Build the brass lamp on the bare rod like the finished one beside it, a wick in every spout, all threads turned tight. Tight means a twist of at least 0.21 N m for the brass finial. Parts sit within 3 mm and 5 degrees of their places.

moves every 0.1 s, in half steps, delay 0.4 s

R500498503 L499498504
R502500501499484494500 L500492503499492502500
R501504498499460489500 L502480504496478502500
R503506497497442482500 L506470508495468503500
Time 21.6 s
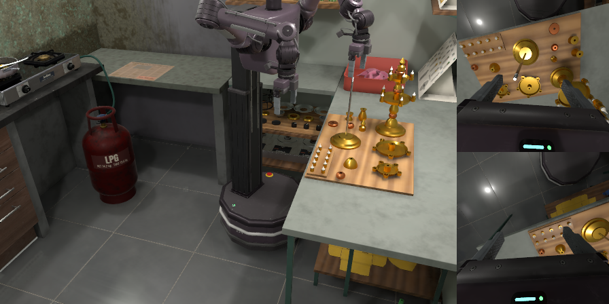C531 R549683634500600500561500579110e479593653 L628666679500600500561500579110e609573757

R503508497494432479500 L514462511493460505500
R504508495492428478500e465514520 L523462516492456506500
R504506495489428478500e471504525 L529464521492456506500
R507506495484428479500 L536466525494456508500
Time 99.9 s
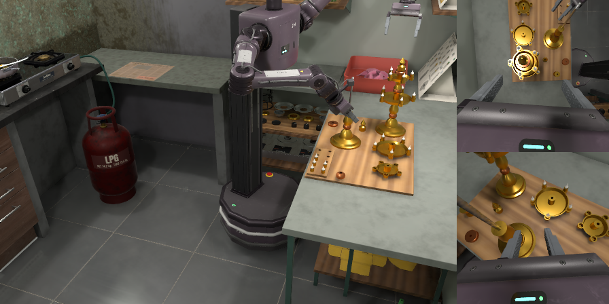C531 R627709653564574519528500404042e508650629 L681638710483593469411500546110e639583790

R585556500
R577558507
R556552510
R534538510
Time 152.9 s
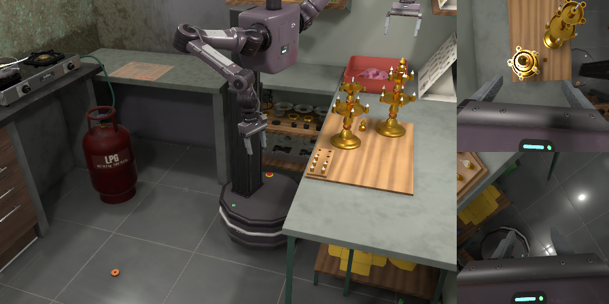C531 R520723620515598487418505443064e454619664 L680638710484593469411500546110e639583790

hold
hold
R499500502
B501499497
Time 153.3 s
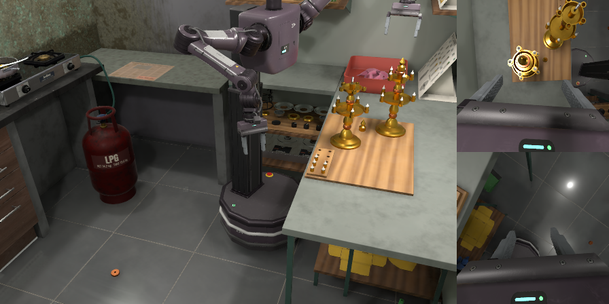C531 R518724620506598480405500470064e455619662 L680638710483593469411500546110e639583790

B501496491
R499498502 B502494484
B504491478
B505489471
B505486465
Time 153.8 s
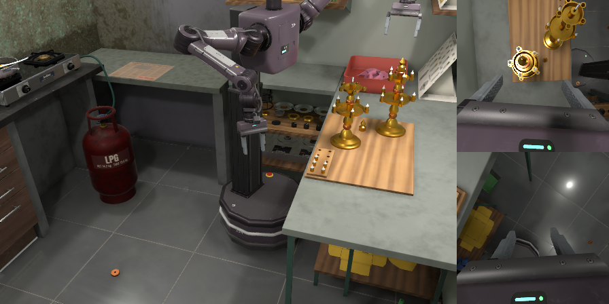C531 R517724620506598480404500471064e455619662 L680638709483593469412500547110e639583789

B506484460
B507482455
B508480449
B508478443
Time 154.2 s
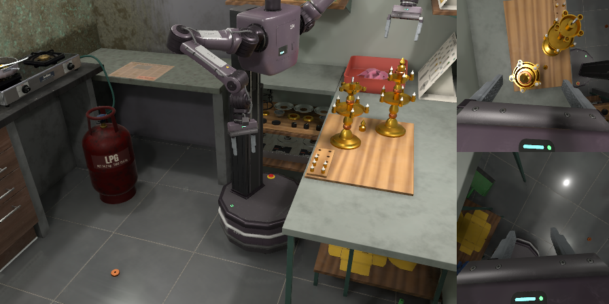C531 R505724617504598480403500478064e447619664 L675638694481593470416500553110e640583779

B508476439
B509474435
B510472431
B510471428
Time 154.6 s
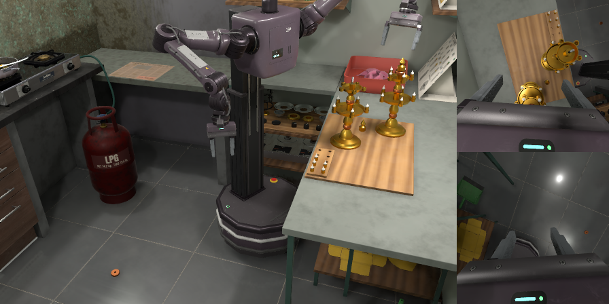C531 R482724615501598479400500492064e433619669 L661638666477593473424500565110e640583756

B510470424
B511469422
B511468420
B511467418
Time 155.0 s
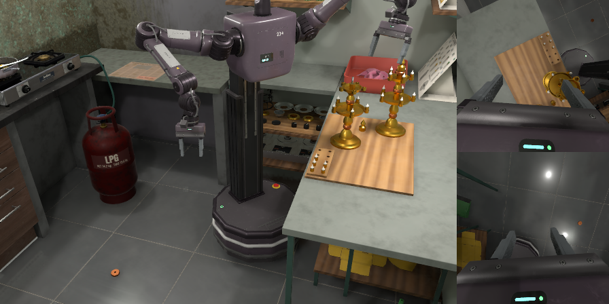C531 R450724617497598479401500513064e413619680 L636638631472593478439500579110e633583725

B511467416
B511467416
B511467416
B512467417
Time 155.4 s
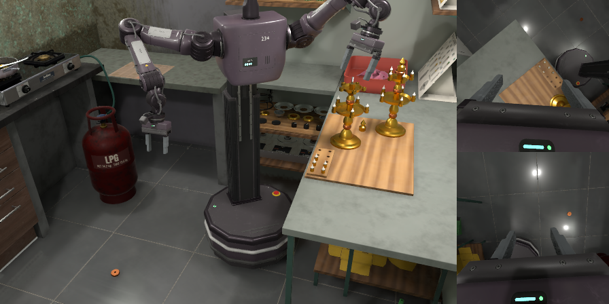C531 R414724628492598481407500536064e393619698 L597638597467593486460500592110e618583690

B512467418
B511468419
B510469421
L503498505499500502500 B510469423
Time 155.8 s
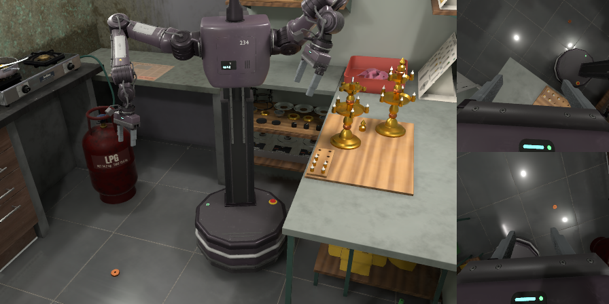C531 R379724650488598483419500559064e377619723 L548638573465594495485500599110e592583657

B510470426
B510472429
B510474433
B509476437
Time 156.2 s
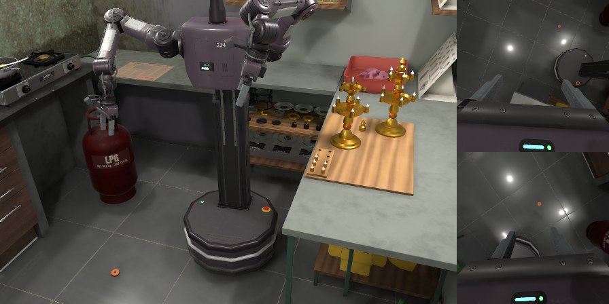C531 R352724678484598487436500577064e368619749 L497638562465594504510500600110e560583632

B508477442
B508479447
B507481452
B506483457
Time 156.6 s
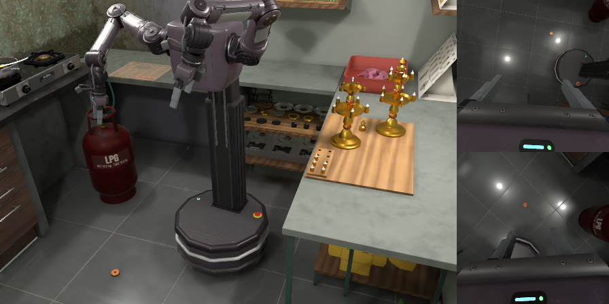C531 R335724707482598490454500589064e366619774 L451638563466593511531500595110e528584618

B506485463
B505488469
B504491475
B503493481
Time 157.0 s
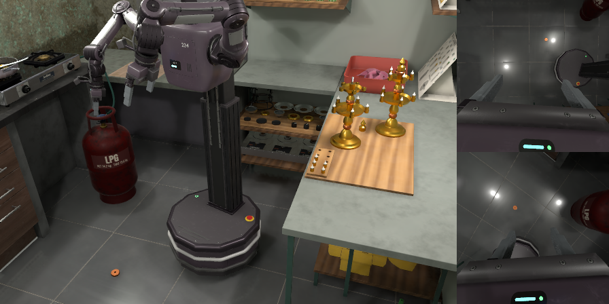C531 R326724731480598493469500595064e368619793 L419638570468593516545500589110e501584612

B502495488
B501498494
hold
hold
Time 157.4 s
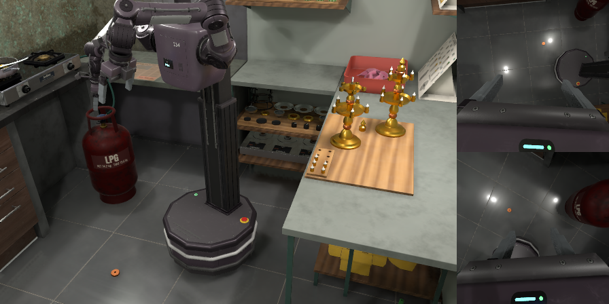C531 R323724745480598495477500597064e370619804 L401638576470593519553500585110e485584610

hold
hold
hold
hold
